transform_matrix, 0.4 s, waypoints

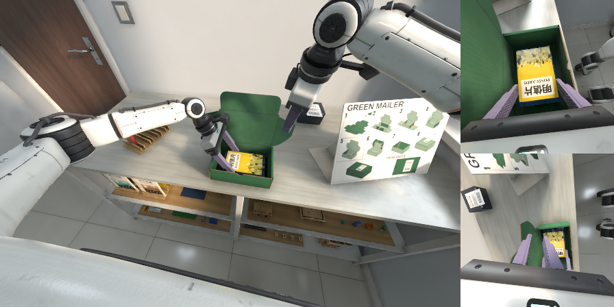R 547 -88 1025, 28 1 -96, -91 32 -26, 30. L 531 78 827, 1 -50 -87, -100 -1 0, 99. Base. Head 11 49. Camera 147 15 1314, 64 13 -75, 19 -98 0
right matrix: -0.306 -0.910 0.279 0.547 -0.947 0.321 0.008 -0.088 -0.097 -0.262 -0.960 1.025; gripper: 0.030
left matrix: 0.012 -1.000 0.008 0.531 -0.867 -0.015 -0.499 0.078 0.499 -0.001 -0.867 0.827; gripper: 0.099
base: 0.000 0.000 0.000
head: 0.193 0.855

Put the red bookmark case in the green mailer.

left matrix: 0.012 -1.000 0.009 0.531 -0.865 -0.015 -0.501 0.083 0.501 -0.002 -0.865 0.838; gripper: 0.110
